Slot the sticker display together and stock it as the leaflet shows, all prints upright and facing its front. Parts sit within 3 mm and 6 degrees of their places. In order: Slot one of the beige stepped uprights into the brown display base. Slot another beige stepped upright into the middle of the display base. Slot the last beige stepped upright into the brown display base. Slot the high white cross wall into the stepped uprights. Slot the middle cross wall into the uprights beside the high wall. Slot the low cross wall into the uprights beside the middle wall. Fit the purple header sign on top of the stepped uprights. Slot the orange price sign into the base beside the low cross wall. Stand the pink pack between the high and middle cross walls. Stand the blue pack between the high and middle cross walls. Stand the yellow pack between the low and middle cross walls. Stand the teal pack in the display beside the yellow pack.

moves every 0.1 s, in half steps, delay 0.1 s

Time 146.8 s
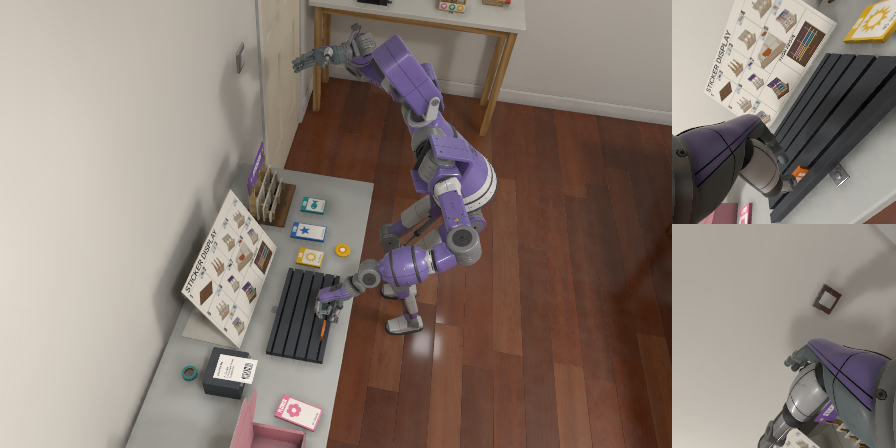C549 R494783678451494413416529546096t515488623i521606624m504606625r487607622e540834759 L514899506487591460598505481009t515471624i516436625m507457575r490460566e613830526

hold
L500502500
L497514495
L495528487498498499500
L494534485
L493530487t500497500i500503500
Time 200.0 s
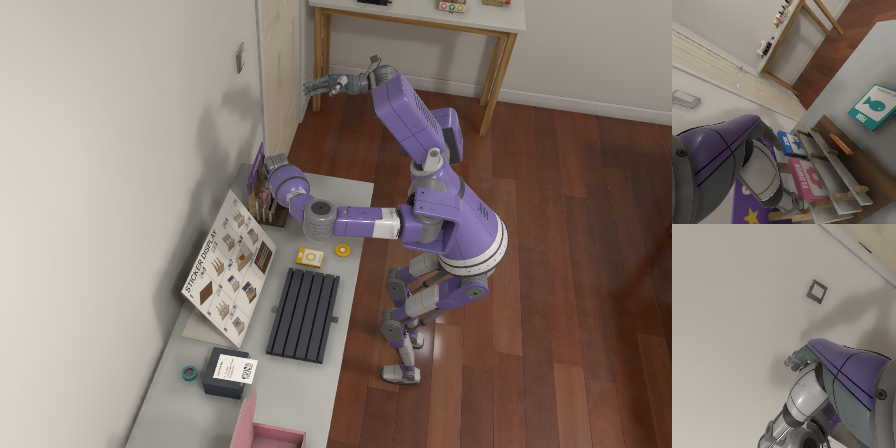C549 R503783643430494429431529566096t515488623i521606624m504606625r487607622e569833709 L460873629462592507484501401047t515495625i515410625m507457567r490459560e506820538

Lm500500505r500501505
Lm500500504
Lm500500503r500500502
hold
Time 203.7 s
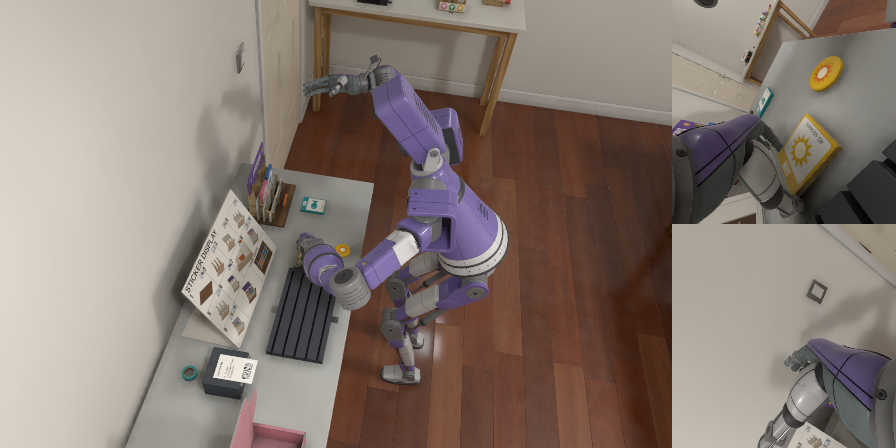C549 R503783643430494429431529566096t515488623i521606624m504606625r487607622e569833709 L491913577458590509480501402048t514497624i515413625m507456571r490460563e529834489

Lt501495500i500504500
hold
Lt502495501
L500496500501500498500
L502470500500500492500e496470499
L502438500497500486500
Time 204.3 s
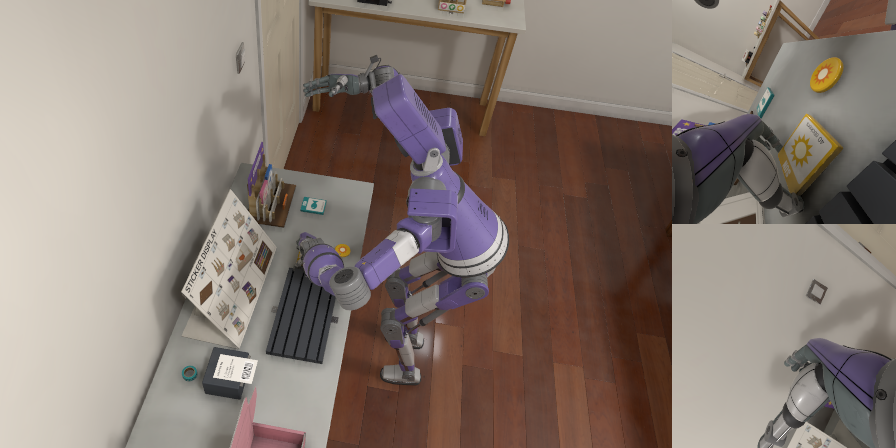C549 R503783643430494429431529566096t515488623i521606624m504606625r487607622e569833709 L491912577460591510480501402046t515496624i514414625m507456570r490460562e529834489

L504416499495500479500t499496500
L504414501496500474500
L504420501496500476500
L502434500496500483500
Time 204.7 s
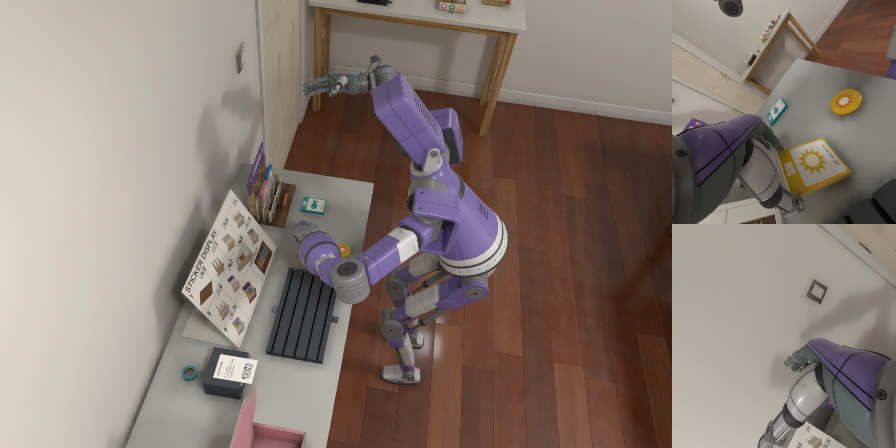C549 R503783643430494429431529566096t515488623i521606624m504606625r487607622e569833709 L493896577474596507480502402046t514496624i514414625m507456570r490460562e529825488

L500460500498500490500
L498482500
hold
hold
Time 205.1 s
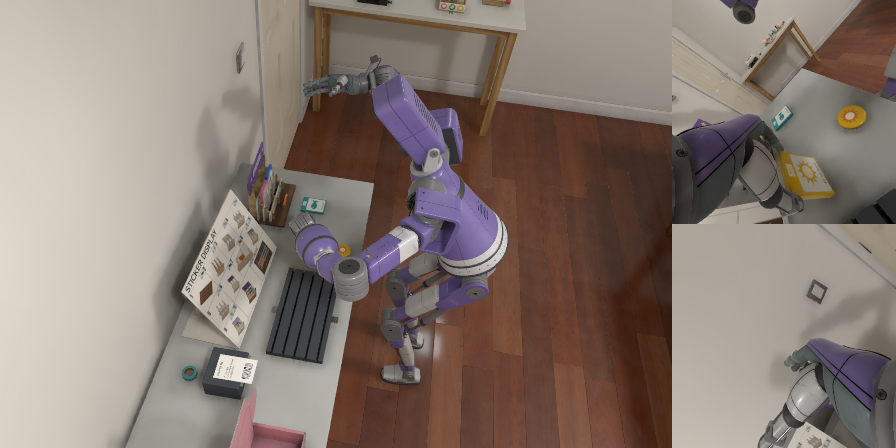C549 R503783643430494429431529566096t515488623i521606624m504606625r487607622e569834709 L493889577480598506480501402046t514496624i514414625m507456570r490460562e529822488

hold
L487488528501500504500t499494500i501506500
L472476559500498506500t500489500i502511500m500500498r500499499e460478547
L459468583501498510500t500487500i502513500m500500497r500500497e450472564
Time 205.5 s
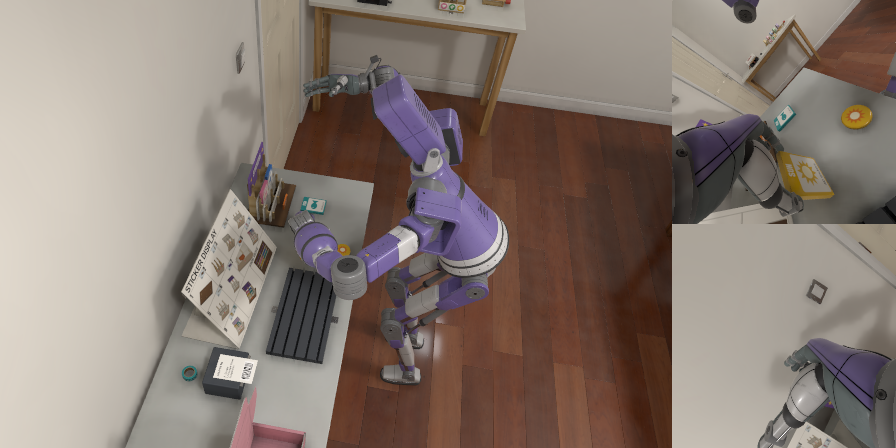C549 R503783643430494429431529566096t515488623i521606624m504606625r487607622e569833709 L491887580478597506480502402045t514495624i515414625m507456570r490460562e527822489

L457468589501498510500i501513500m500500497r500500497e449472577
L454470596501498512500t501487500m500500497r500500497
L454476594501498512500m500500497r500499497
L452482597501498512500m500500497
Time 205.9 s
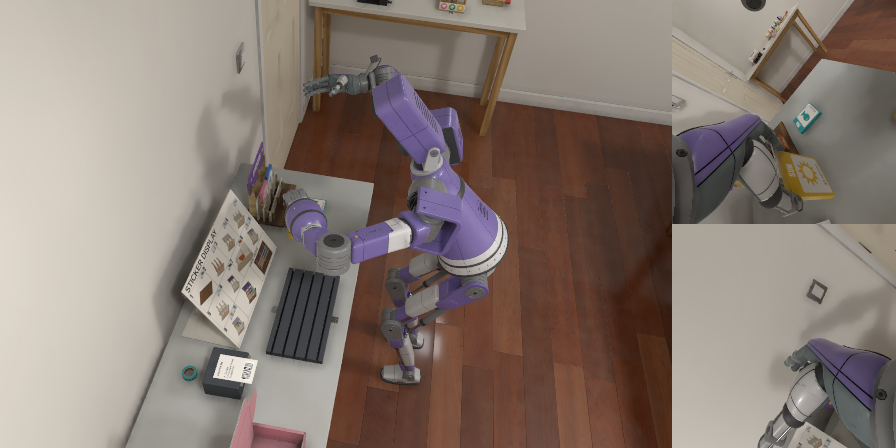C549 R503783643430494429431529566096t515488623i521606624m504606625r487607622e569833709 L481881599471596505482500402045t514495624i516415626m507456566r490459559e517817504

L452488597502498514500e467490591
L451492599502498514500m500499498r500499499e471494598
L452496595502496514500e479502594
L459500583501496512500e487506580
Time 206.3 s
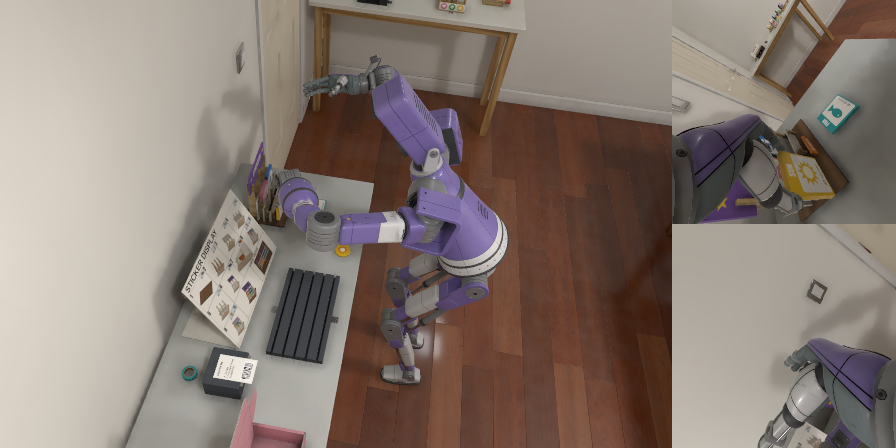C549 R503783643430494429431529566096t515488623i521606624m504606625r487607622e568834709 L471878619463593505483499401045t514495624i516415626m507456563r490458557e509815524

L470502561e492504566
L482502535501500506500e497504536
hold
L498500500
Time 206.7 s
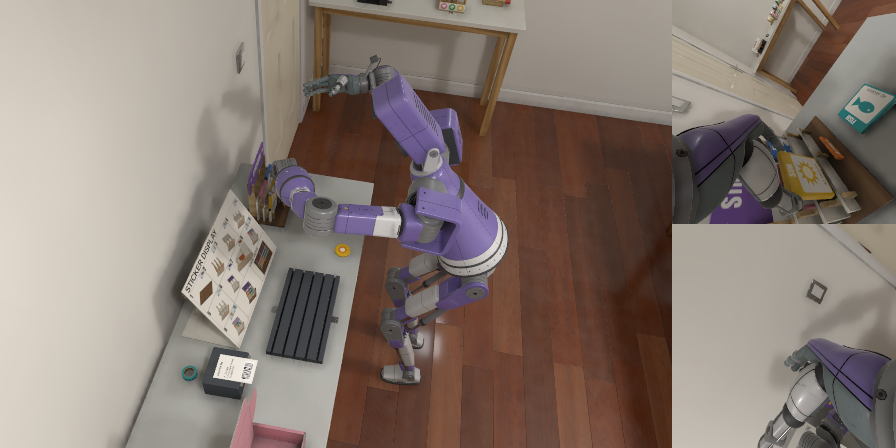C549 R503784643430494429431529566096t515488623i521606624m504606625r487607622e569834709 L465879630458591505484498401045t514495624i516415626m507455563r490458556e507816538

hold
hold
hold
L500500500
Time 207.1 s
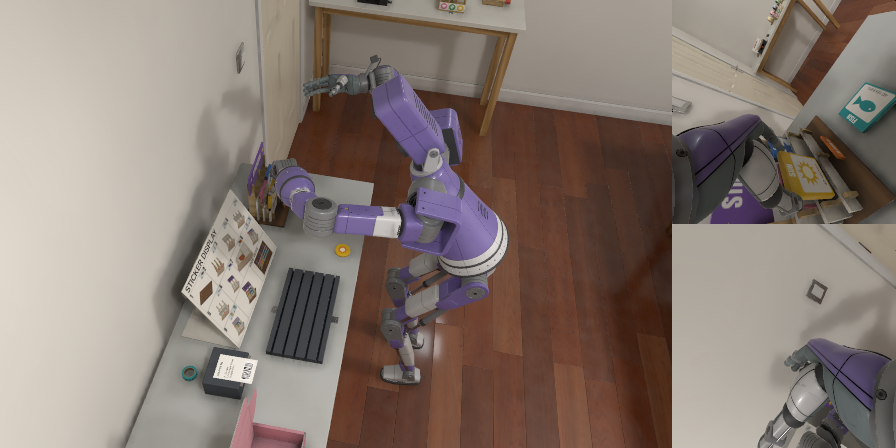C549 R503783643430494429431529566096t515488623i521606624m504606625r487607622e568834709 L465879630458591505484498401045t514495624i516415626m507455563r490458556e507817538

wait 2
L494502501
L488504503502498500500t502487500r500499499
L484506504
L484506504
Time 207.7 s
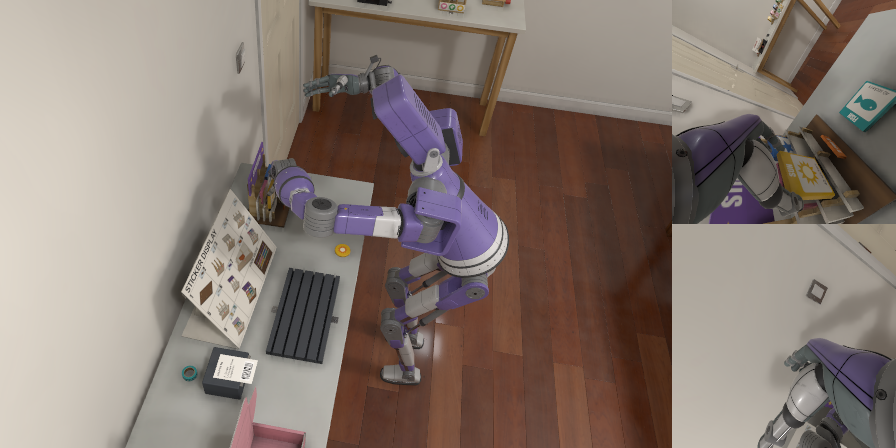C549 R503783643430494429431529566096t515488623i521606624m504606625r487607622e569834709 L464879630458591505485499401045t514495624i516415626m507455563r490457556e507818538

L488510501
L492514500502498500500
L496516501
L500516500
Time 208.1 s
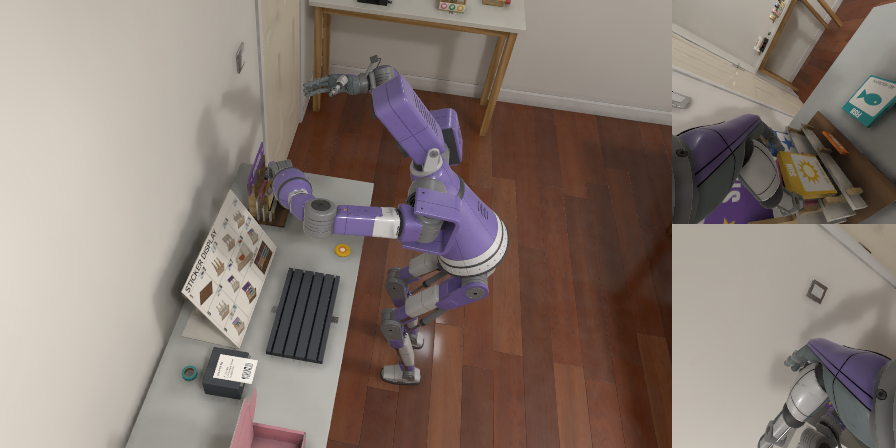C549 R503783643430494429431529566096t515488623i521606624m504606625r487607622e568834709 L461881631458591506486500401045t515495624i516415626m507455563r490457555e506820539

L502512500
L502506500
hold
hold
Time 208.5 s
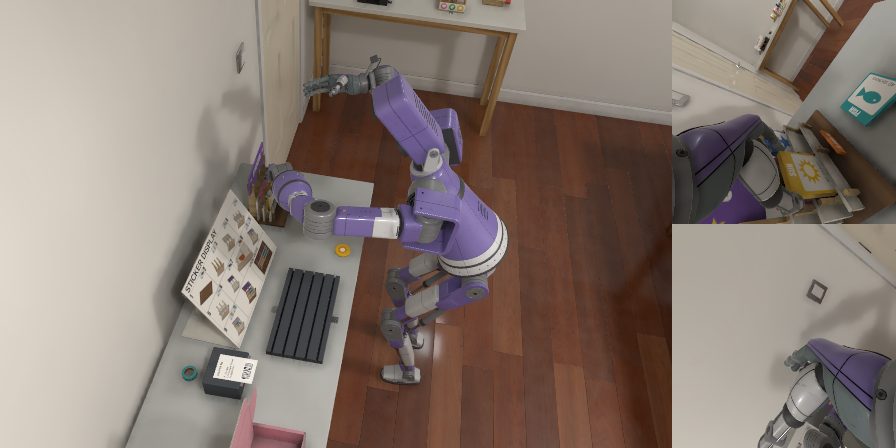C549 R503783643430494429431529566096t515488623i521606624m504606625r487607622e568834709 L461884631458591506486500401045t515495624i516415626m507455563r490457555e506821539

hold
L504514499498502499500
L510528498497502495500
L514534497496502493500
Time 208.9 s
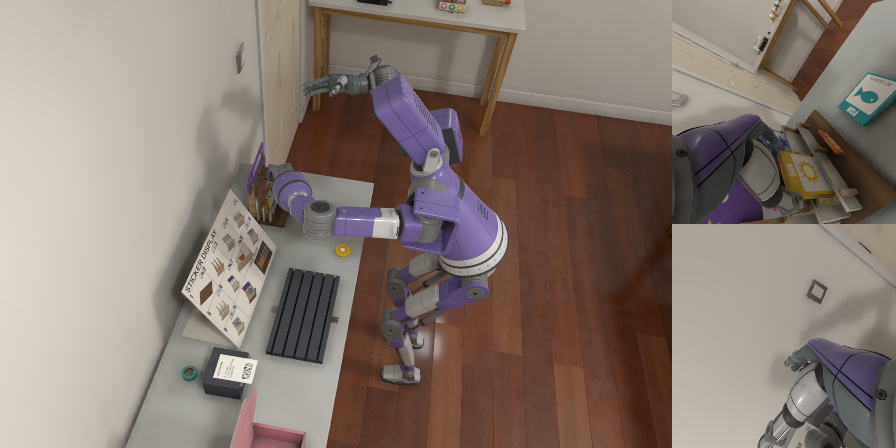C549 R503783643430494429431529566096t515488623i521606624m504606625r487607622e569834709 L462886631459591505485499401045t515495624i516415626m507455563r490457555e506822540

L512530497498502492500
L508520498
L504510499500500498500
Le500494502
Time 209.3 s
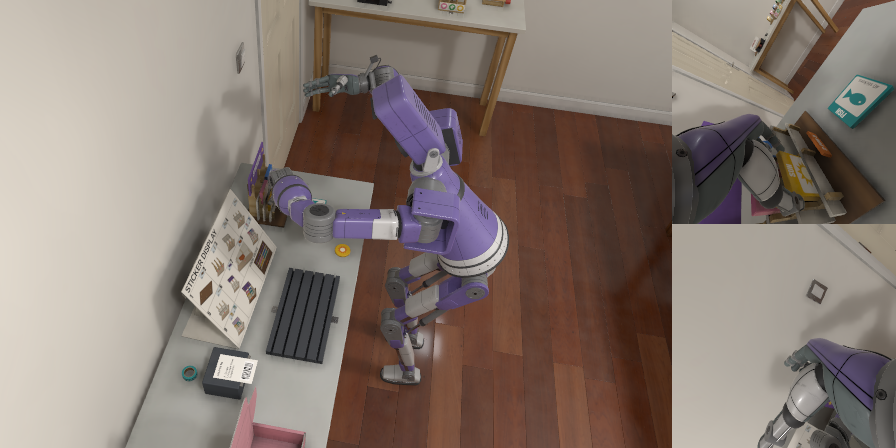C549 R503783643430494429431529566096t515488623i521606624m504606625r487607622e568834709 L464891630463593505484499401045t515495624i515415625m507455563r490457555e506826540

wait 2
Lt500487500
Lt500490500i501509500
Lt500497500i500503500
Lt500501500i500499500
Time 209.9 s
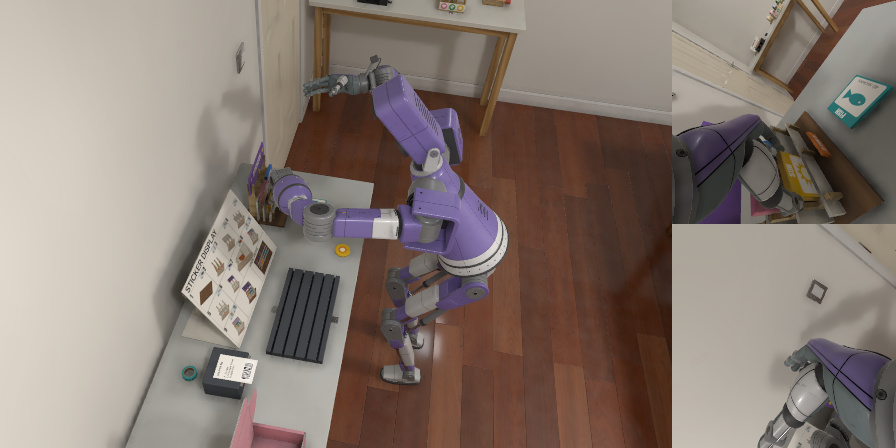C549 R503783643430494429431529566096t515488623i521606624m504606625r487607622e569833709 L464891630463593505484499401046t515496624i515415625m507455563r490457555e506825540

Lt500501500i500499500
Lt500502500i500498500
Lt500502500i500498500
Lt500504500i500494500m500500502r500501502
Lm500501506r500501505
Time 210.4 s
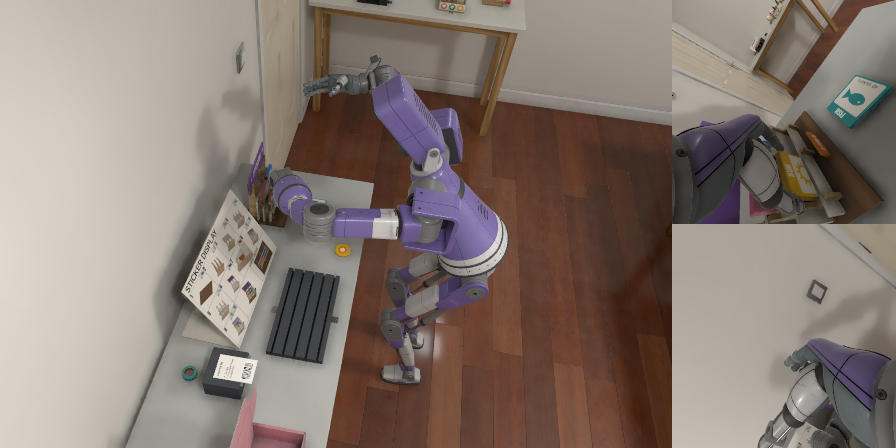C549 R503783643430494429431529566096t515488623i521606624m504606625r487607622e569833709 L464891630463593505484499401049t514498624i515412625m507455563r490457555e506825540

Lt500501500r500501505
Lm500500506r500501505
Lm500500505r500501505
Lm500500505r500501504
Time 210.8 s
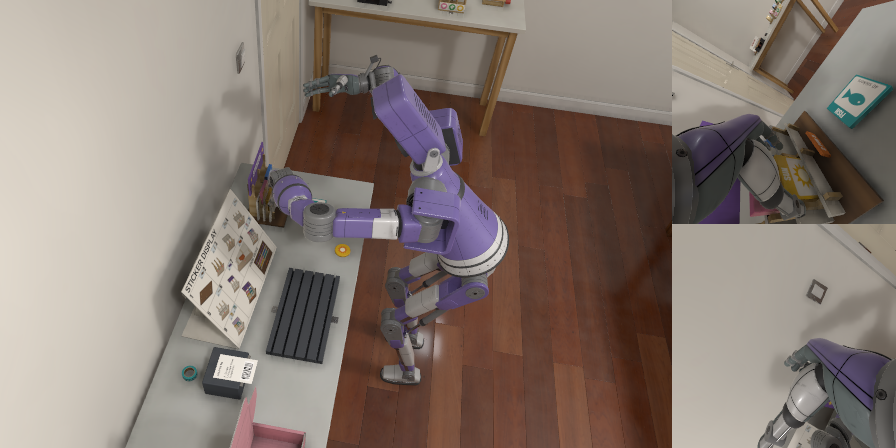C549 R503783643430494429431529566096t515488623i521606624m504606625r487607622e569833709 L464891630463593505484499401054t514500624i515407625m507456569r490458561e506825540

L502496500t501500500r500501503
L506478500r500501502
L512460499
L514454498
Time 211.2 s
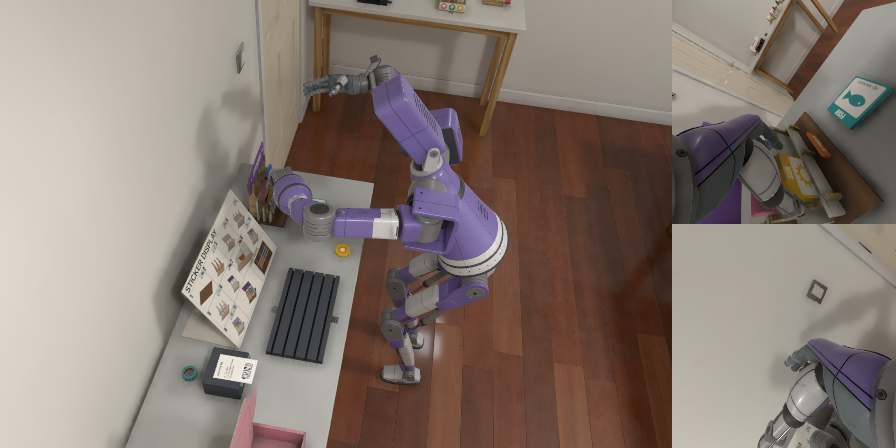C549 R503783643430494429431529566096t515488623i521606624m504606625r487607622e569833709 L465890630463593505484499401053t515500624i515407625m507456574r490460566e506824540

L514458497
L508474498
L504488499
hold
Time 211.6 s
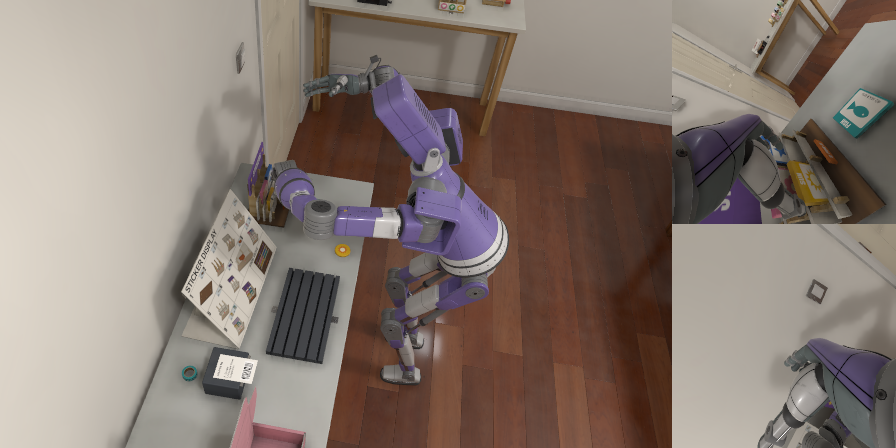C549 R503783643430494429431529566096t515488623i521606624m504606625r487607622e569833709 L467881630463593505484499401053t515500624i515407625m507456574r490460566e507819538

hold
hold
hold
L525520510t500503500i500496500e500492508
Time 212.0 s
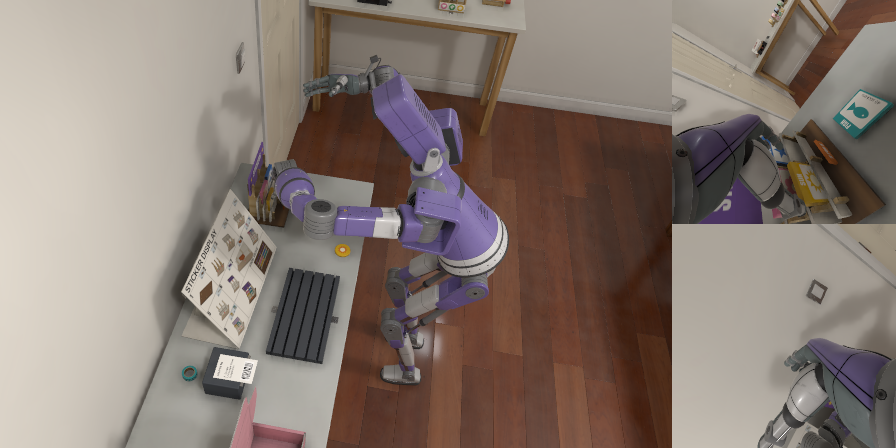C549 R503783643430494429431529566096t515488623i521606624m504606625r487607622e569833709 L467881630463593505484499401053t515500624i515407625m507456574r490460566e507819537

L552542518500500502500e501490510
L572558523503502503500i500498500e500496515
L576562524503502503500e499510519
L581566525503502503500e498532517
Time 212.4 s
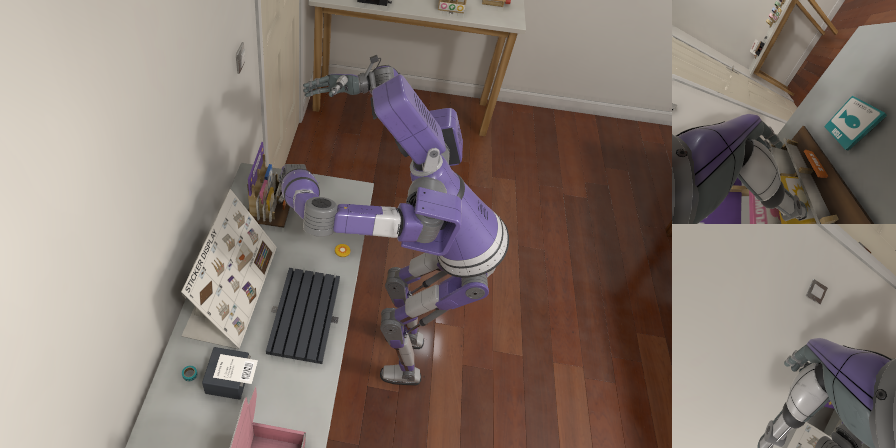C549 R503783643430494429431529566096t515488623i521606624m504606625r487607622e569834709 L476888633462592505484499401058t515503624i515403625m507456574r490460566e507818539

L579564525503502503500
L566554523503500503500
L550540518503500503500
L527522510
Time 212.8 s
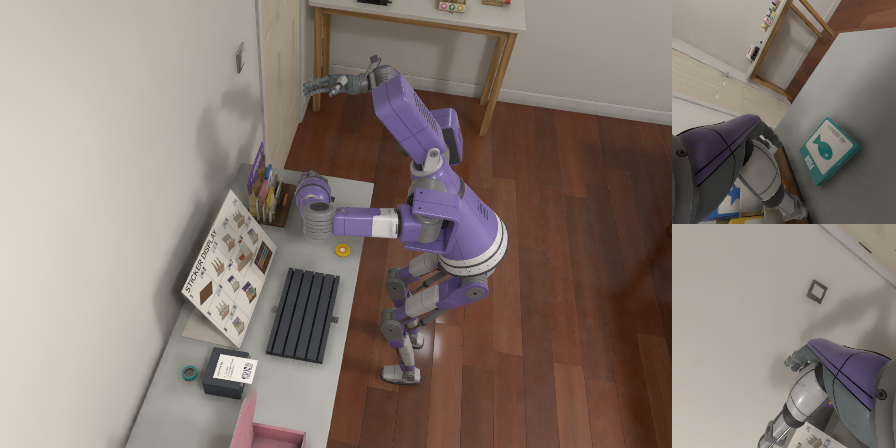C549 R503783643430494429431529566096t515488623i521606624m504606625r487607622e569833709 L492901638460591507483500401058t515503624i515404625m507456574r490460566e506827543

L509510504
hold
L500500500
hold
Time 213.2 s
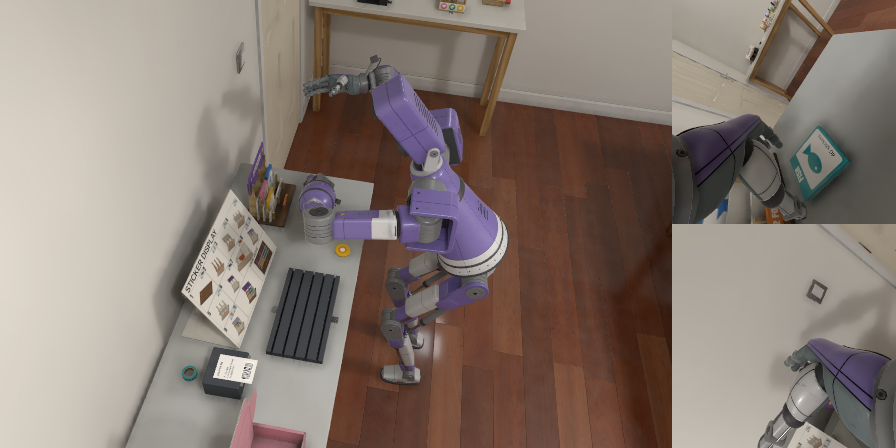C549 R503783643430494429431529566096t515488623i521606624m504606625r487607622e569833709 L495904640459591508483501401058t515503624i515404625m507456574r490460566e507832543

hold
L494518500
L488534501
L488542503
L488536503t500497500i500502500
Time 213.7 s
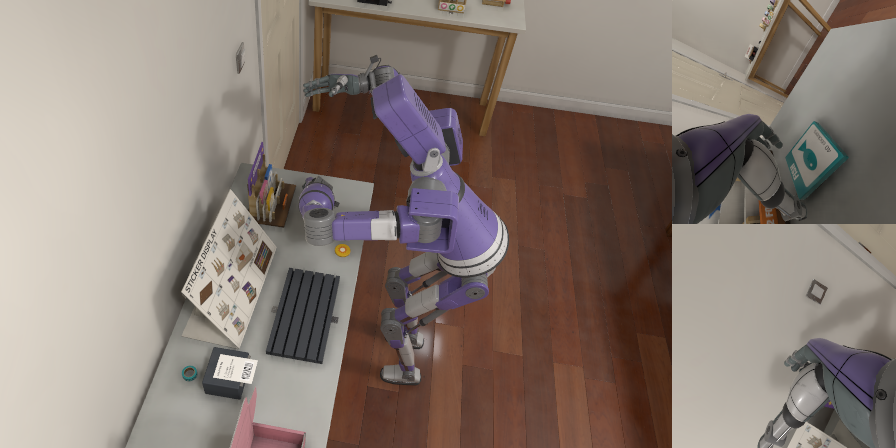C549 R503784643430494429431529566096t515488623i521606624m504606625r487607622e569833709 L494908640459591508483501401058t515503624i515404625m507456574r490460566e507834544

L494524501
L496508501t500496500i500503500m500500498r500500498
Lt500499500i500501500m499500500r499500500
L500500500t500497500i500503500m500500499r500500499
Lt500497500m500500499r500500499
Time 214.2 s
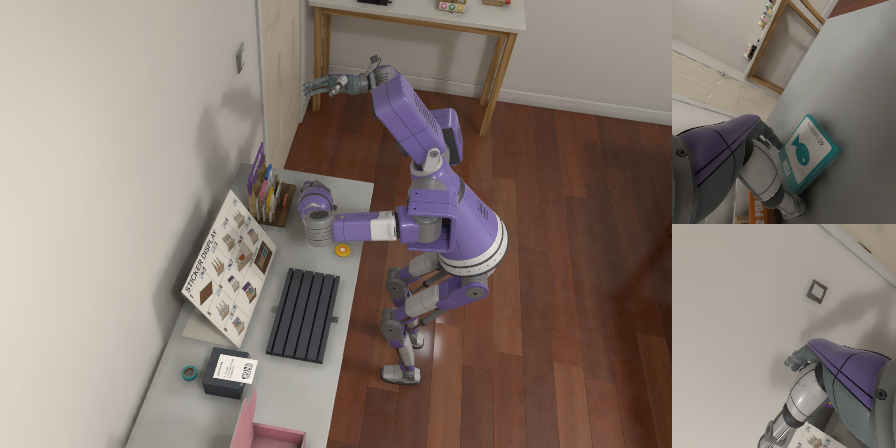C549 R503783643430494429431529566096t515488623i521606624m504606625r487607622e569833709 L492912640459591508483501401053t515499624i515407625m506456573r490460565e507837545

Lt500497500i500503500m500500498r500499498
Lt500496500i500503500m500500498
Li500503500m500500498r500500499
Lt500496500i500503500r500500499
Li500503500
Lt500496500
Li500503500
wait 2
L508472498500500494500
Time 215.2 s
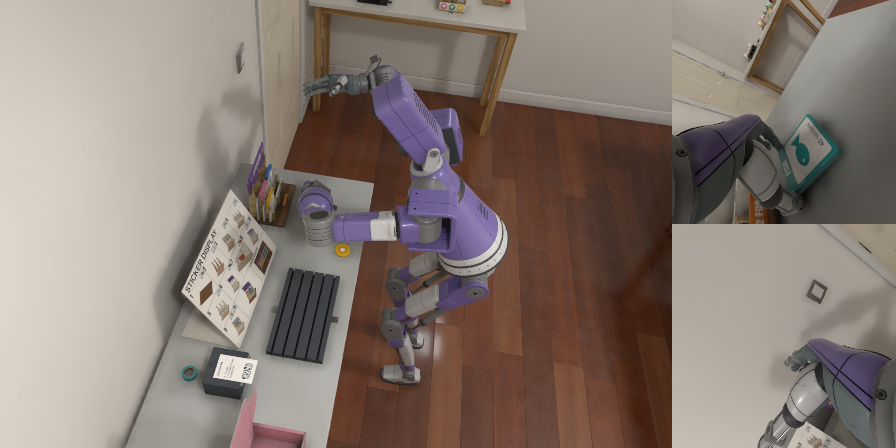C549 R503783643430494429431529566096t515488623i521606624m504606625r487607622e569833709 L492912640459591508483501401045t515494624i515412625m506456570r490459563e507837545

L518442498498500486500e493438496
L533424494498500482500e493422496
L548432492496500483500
L561442489495500481500
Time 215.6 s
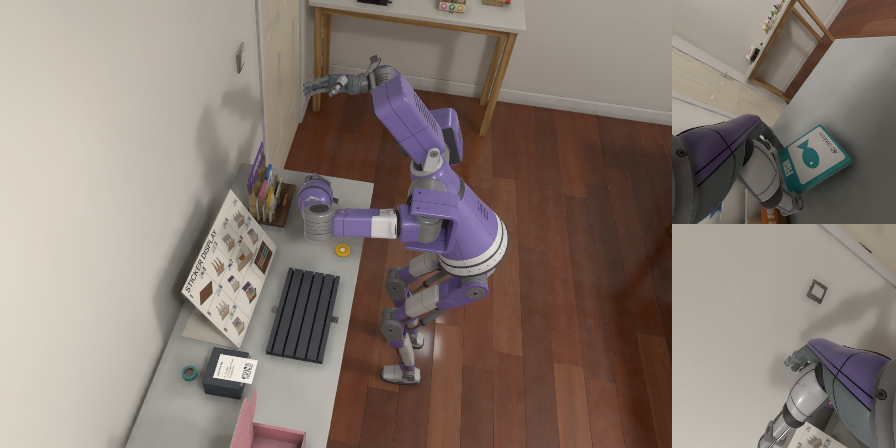C549 R503783643430494429431529566096t515488623i521606624m504606625r487607622e569833709 L496903639466594508483502401045t515494624i515412625m506456570r490459563e506828544

L565452488498500482500
L557454490498500486500
L541458492498500490500
L524470496
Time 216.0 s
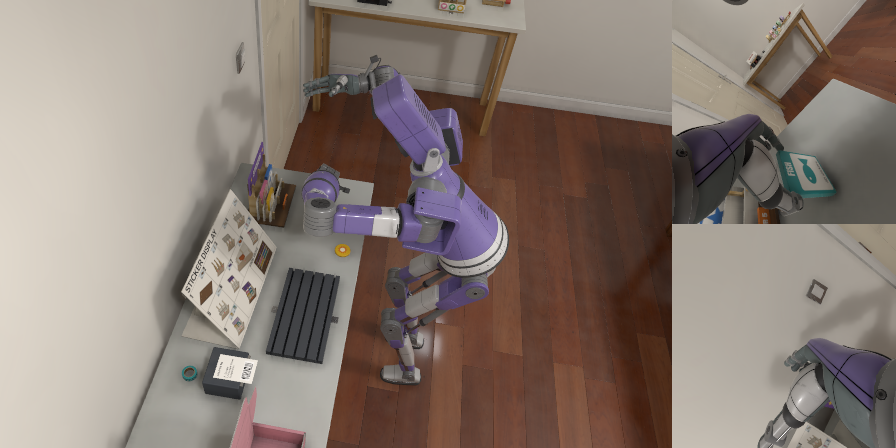C549 R503783643430494429431529566096t515488623i521606624m504606625r487607622e569834709 L509892637477597506483502401045t515494624i515412625m506456570r490459563e506820541

L508488498499500496500e502482500
Le501492504
hold
hold
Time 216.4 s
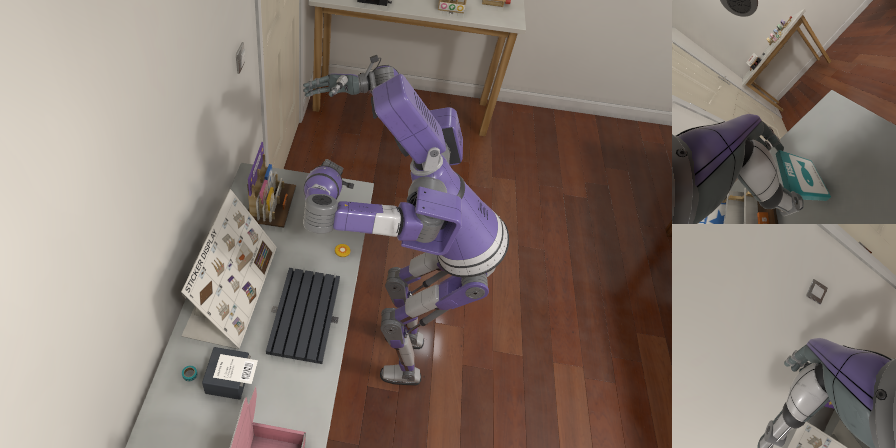C549 R503783643430494429431529566096t515488623i521606624m504606625r487607622e569833709 L512888637480598505483502401045t515494624i515412625m506456570r490459563e507816541

hold
L472490511501500506500t501495500i501505500
L444482523501500512500t501490500i501509500m500500498r500500498
L421474530502498518500t501487500i501512500m500500497r500500497
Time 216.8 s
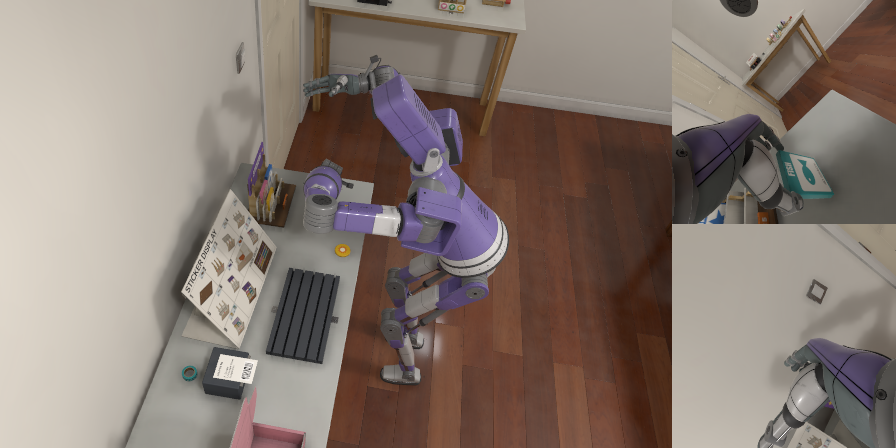C549 R503783643430494429431529566096t515488623i521606624m504606625r487607622e569833709 L511888637479598505483502401045t515494624i515412625m506456570r490459563e507816541

L413474532501498520500m500500497e503484528
L405472532501498518500t500487500i500513500m500500497r500499497e504486530
L403476533502500516500m500500497e503496534
L404482528502500514500m500500497r500499497
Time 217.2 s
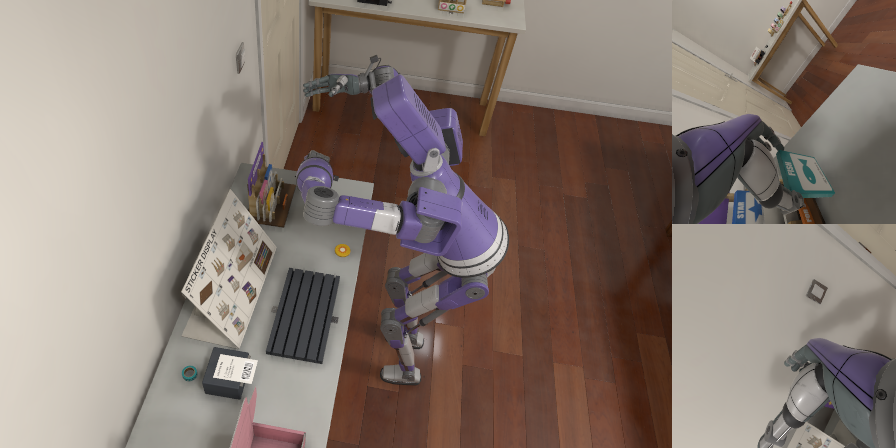C549 R503783643430494429431529566096t515488623i521606624m504606625r487607622e569833709 L492882644466594505484500401044t515493624i515413625m506456567r490459559e507813547

L406484526503498512500
L419488523502498508500m500499498r500499498
L436494516501500506500
L465496509
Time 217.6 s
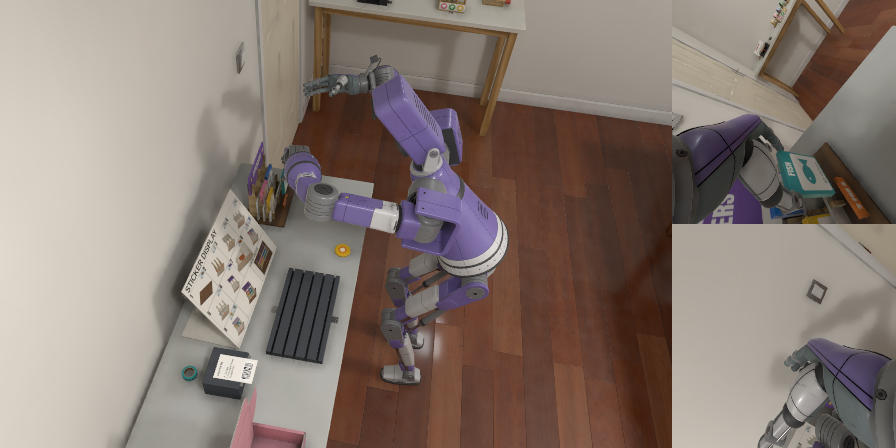C549 R503783643430494429431529566096t515488623i521606624m504606625r487607622e568833709 L473879649460591506485500401044t515493624i515413625m506456564r490458556e507818553

L484498502
hold
hold
hold
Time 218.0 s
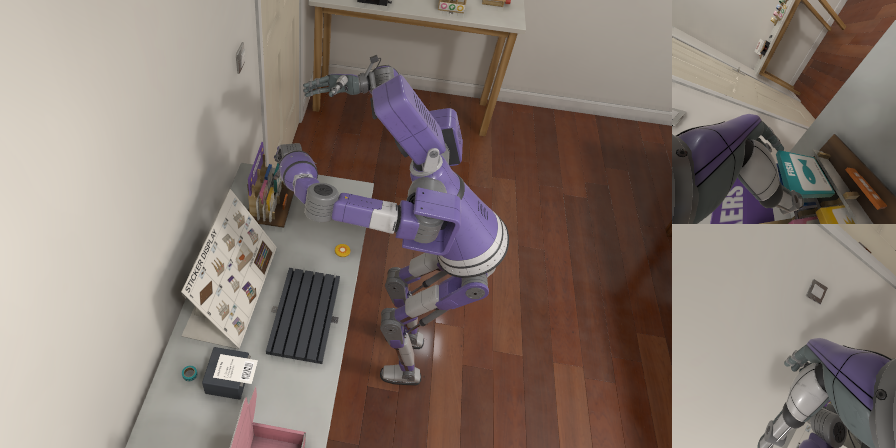C549 R503783643430494429431529566096t515488623i521606624m504606625r487607622e568834709 L468878650458591507484500401044t515493624i515413625m506455563r490457556e507820555

hold
hold
L494502501
L488506503
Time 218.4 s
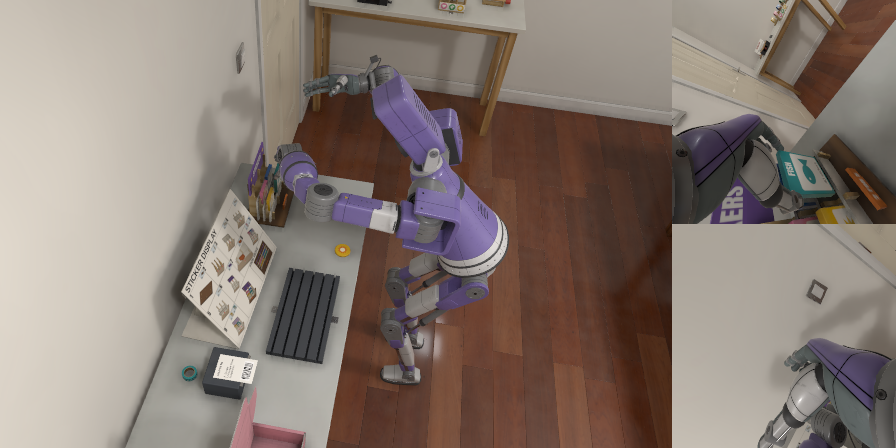C549 R503783643430494429431529566096t515488623i521606624m504606625r487607622e568834709 L468879650458591507484500401044t515493624i515413625m506455563r490457556e507820555

L486508503498500500500
L486508502
L488510501
L492514500
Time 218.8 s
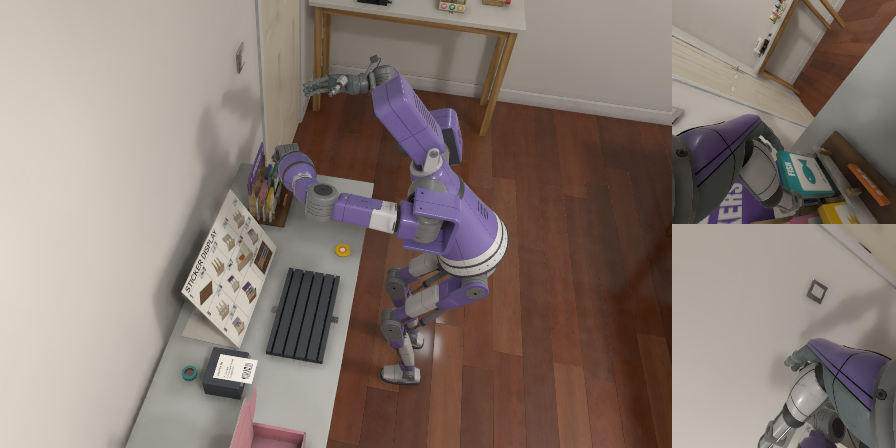C549 R503783643430494429431529566096t515488623i521606624m504606625r487607622e568834709 L465880650458591506484499401044t515493624i515413625m506455563r490457556e508822557

L498516500
L500516502e502502501
L502512501
L500506500
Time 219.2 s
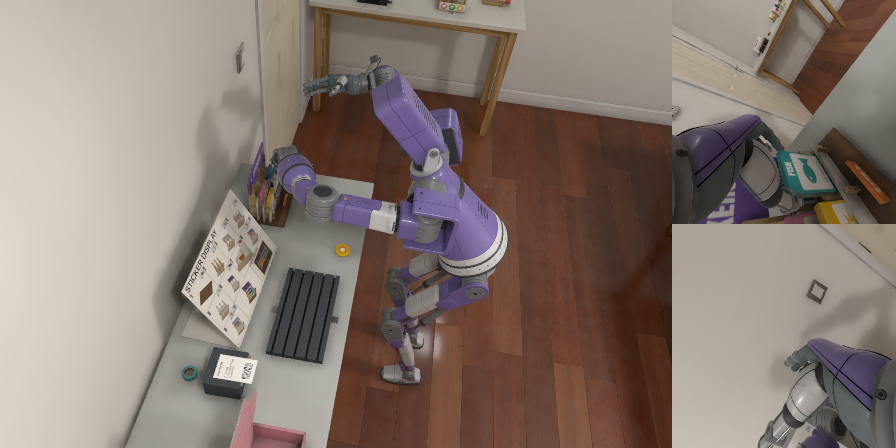C549 R503783643430494429431529566096t515488623i521606624m504606625r487607622e569833709 L465883650458591506484499401044t515493624i515413625m506455563r490457556e508824558

hold
hold
hold
L506514499500500498500
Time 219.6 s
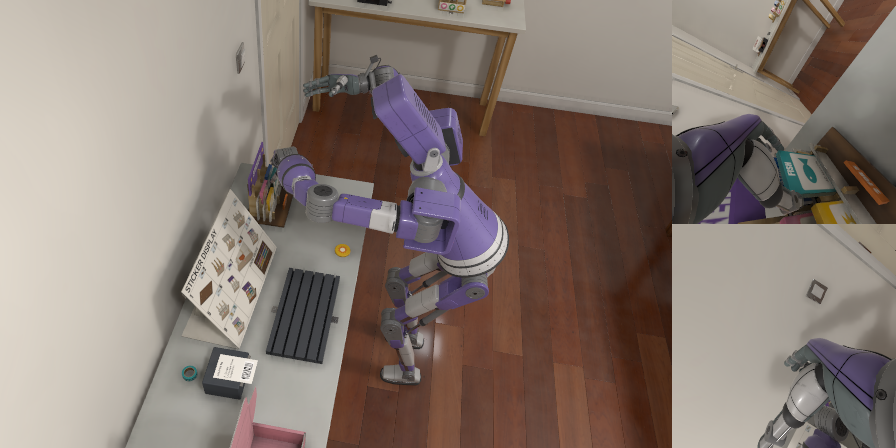C549 R503784643430494429431529566096t515488623i521606624m504606625r487607622e569833709 L465884650458591506484499401044t515493624i515413625m506455563r490457556e508824558

L512530499500500494500
L512536499500500492500
L510530499500500492500
L508520500
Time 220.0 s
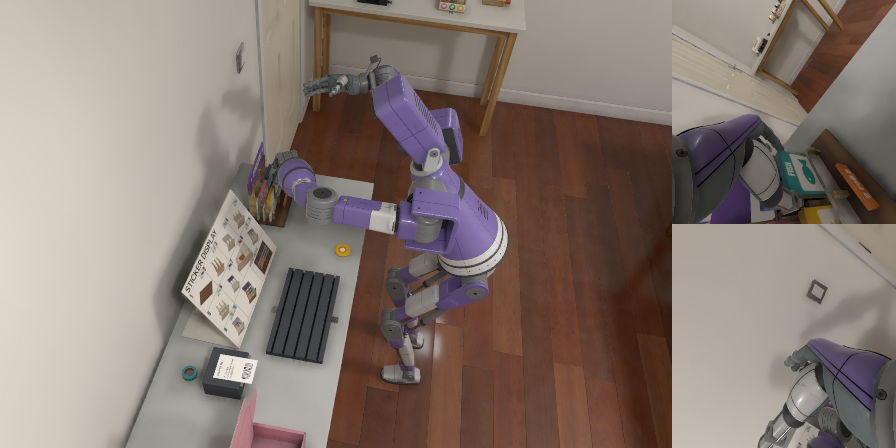C549 R503783643430494429431529566096t515488623i521606624m504606625r487607622e569833709 L466889650461592506484500401044t515493624i515413625m506455563r490457556e508827558

L504508499
hold
L500504500
hold
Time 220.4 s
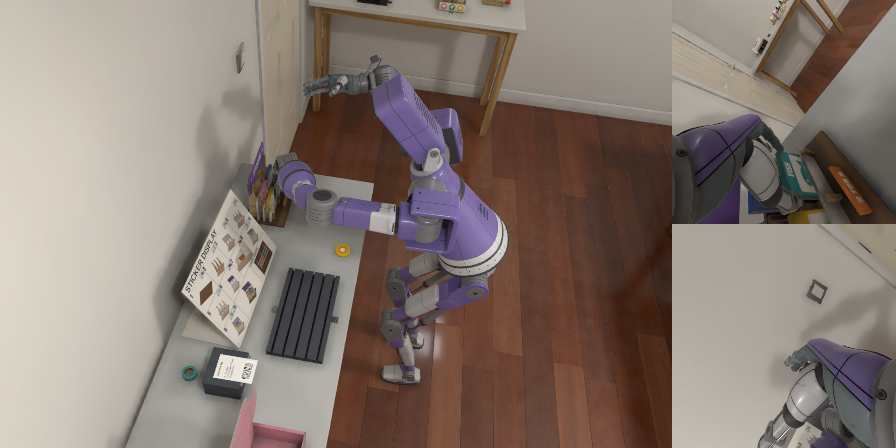C549 R503783643430494429431529566096t515488623i521606624m504606625r487607622e569833709 L467891650463593506484500401044t514493624i514413625m506455563r490457556e508829558

hold
Lt500490500i501510500
Lt500497500i500503500
Lt500501500i500499500
Lt500501500i500499500
Lt500502500i500498500
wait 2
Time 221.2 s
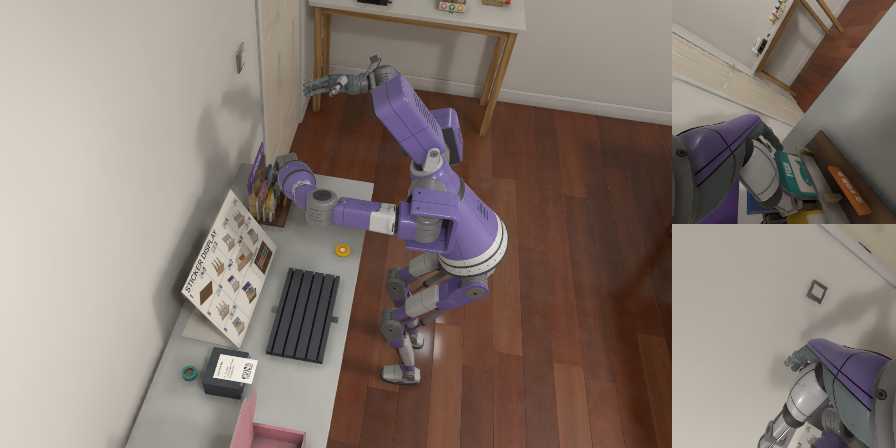C549 R503783643430494429431529566096t515488623i521606624m504606625r487607622e569833709 L467892650463593506484500401047t514495624i514411625m506455563r490457556e508829558

hold
L500496500t501500500m500501504r500501503
L506478499
L514458497i501500500m500501505r500501505
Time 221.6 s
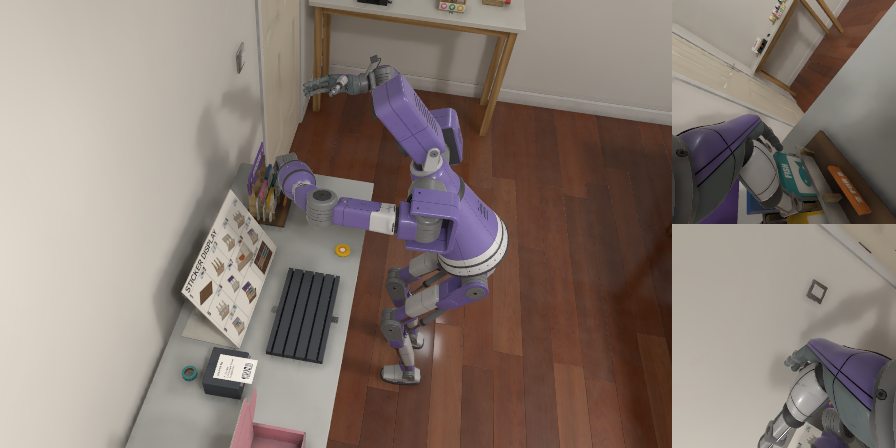C549 R503783643430494429431529566096t515488623i521606624m504606625r487607622e569833709 L468892650463593506484500401048t514496624i514410625m506455564r490457556e508829558

L516452498m500500506r500501505e497460488
L514458498m500500506r500501505e499462490
L508474498t500501500r500501504
L503490497m500500503r500501503
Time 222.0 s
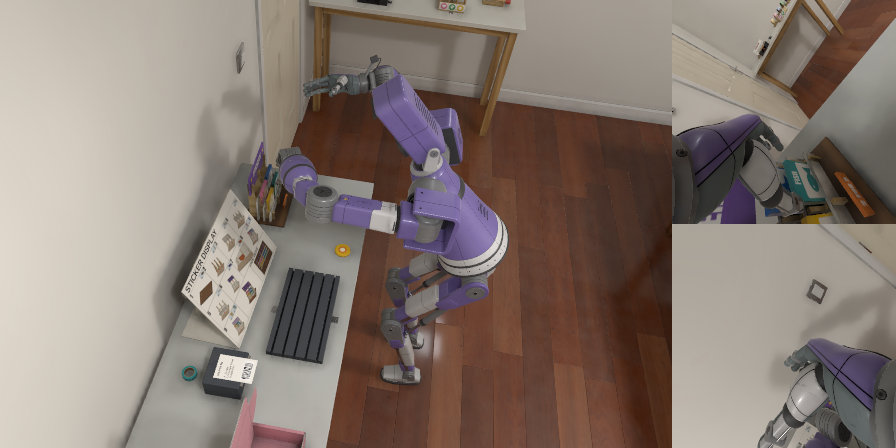C549 R503783643430494429431529566096t515488623i521606624m504606625r487607622e569833709 L470883650463593506484500401047t514496624i515410625m506456571r490459563e507822556

L502498500
hold
hold
hold
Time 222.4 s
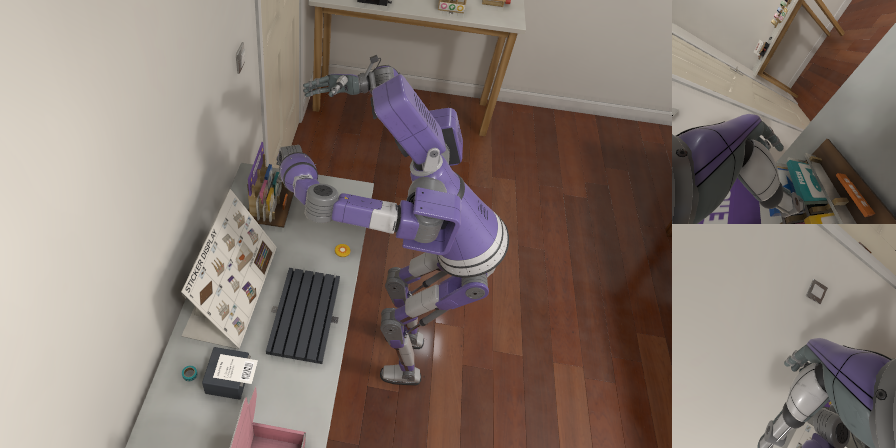C549 R503783643430494429431529566096t515488623i521606624m504606625r487607622e569833709 L471881650463593506484500401048t514496624i515410625m506456574r490460566e507821555

hold
hold
hold
hold
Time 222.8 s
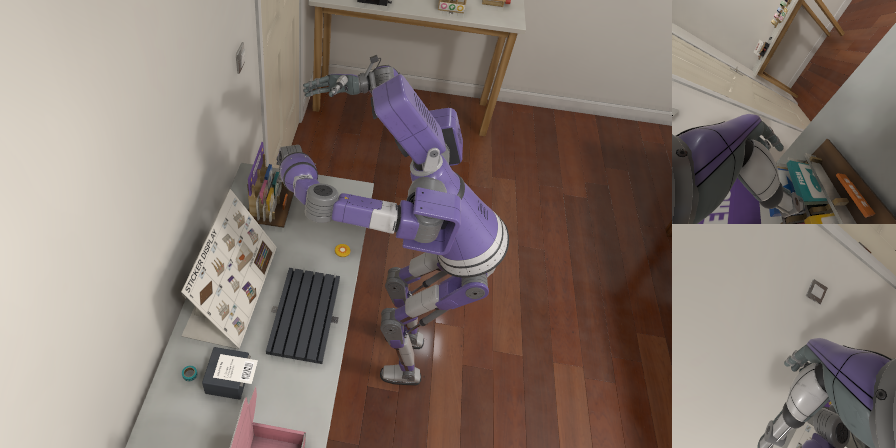C549 R503783643430494429431529566096t515488623i521606624m504606625r487607622e569833709 L471881650463593506484500401048t514496624i515410625m506456574r490460566e507821555

hold
L494510501502500501500
L488522501503502505500
L486528502504502507500
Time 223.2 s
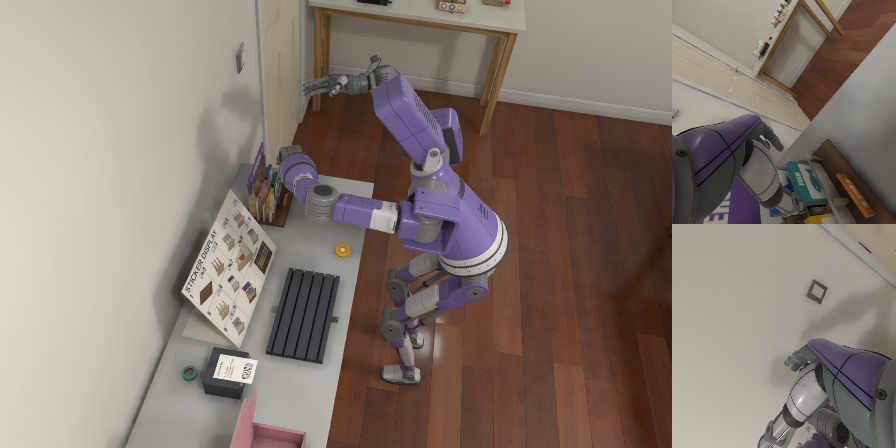C549 R503783643430494429431529566096t515488623i521606624m504606625r487607622e569833709 L470882650463593506484501401048t514496624i515410625m506456574r490460566e507821555

L488526503504500507500
L488524503
L490524502500500502500
L490522501
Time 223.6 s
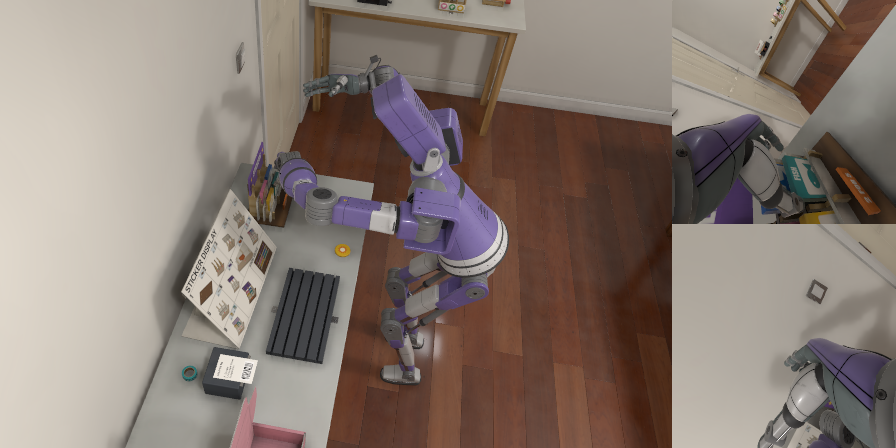C549 R503783643430494429431529566096t515488623i521606624m504606625r487607622e569833709 L468887650459591509484502401048t514496624i515410625m506456574r490460566e507825556

L490518502
L492514502t501500500
hold
hold
